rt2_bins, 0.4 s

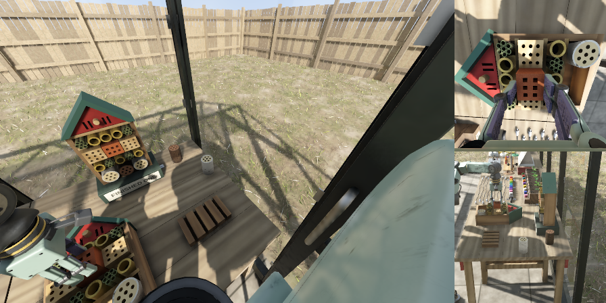R 510 166 137, 1 0 -100, -100 -8 -1, 48. Base. Camera 224 -50 562, 61 -45 -65, -59 -80 0

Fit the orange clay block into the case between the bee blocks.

0 128 128 104 128 128 128 169 128 128 128
